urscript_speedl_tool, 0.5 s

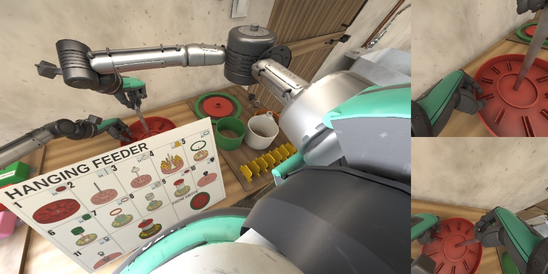R -233 322 368, 0 100 3, 10 -3 99, 0, tips 18 45 122, 24 53 125, 6 50 123, -10 43 56, -22 42 51. L -323 490 364, 42 91 0, 4 -2 -100, 6, tips 15 -32 124, 16 -62 126, 6 -44 75, -10 -40 66, -22 -39 60. Base. Head -31 50. Camera 517, 2 80 60, 100 -3 0

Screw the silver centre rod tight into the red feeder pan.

speedl(in_tool([0.000, -0.002, 0.000, 0.00, 0.00, -0.03]), a=5) # right
rq_move(208) # right
set_thumb([-0.005, -0.060, 0.016]) # right
set_index([0.007, 0.047, 0.009]) # right
set_middle([0.002, 0.041, 0.010]) # right
set_ring([0.001, -0.003, 0.012]) # right
set_little([0.001, -0.004, 0.017]) # right
speedl(in_tool([0.000, 0.000, 0.000, 0.00, 0.00, 0.00]), a=5) # left
rq_move(247) # left
set_thumb([0.000, 0.000, 0.000]) # left
set_index([0.000, 0.000, 0.000]) # left
set_middle([0.000, 0.000, 0.000]) # left
set_ring([0.000, 0.000, 0.000]) # left
set_little([0.000, 0.000, 0.000]) # left
set_base([0.000, 0.000, 0.000])
set_head([0.00, 0.00])
